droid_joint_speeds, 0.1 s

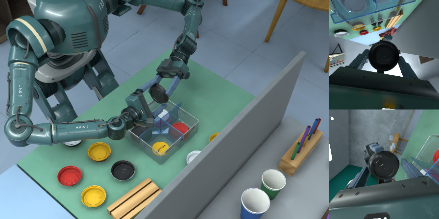R joints 62 46 -76 99 -16 39 -35, 458 -9 989, 0 100 -1, 50 -1 -87, 92. L joints 63 48 -68 112 -72 32 -69, 455 5 992, 19 -93 -32, 86 0 50, 83. Torso joints 344. Base. Camera 1116 -802 2072, -41 52 -75, 76 65 3

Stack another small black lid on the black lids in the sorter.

[0.00, 0.01, 0.00, 0.03, 0.00, -0.01, 0.01, 0.26, 0.00, 0.00, 0.00, 0.01, -0.01, 0.00, 0.01, 0.27, 0.000, 0.000, 0.000, 0.00]
